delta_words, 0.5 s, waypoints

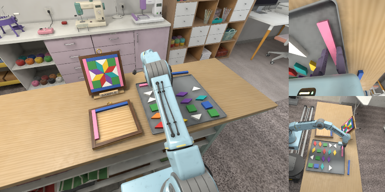R 25 618 765, 0 100 0, -25 0 97, 23. Base. Head -17 45. Camera 1506, 0 71 71, 100 0 0

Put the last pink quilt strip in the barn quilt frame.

R down 2 tipaway 0 close 11 B500500500
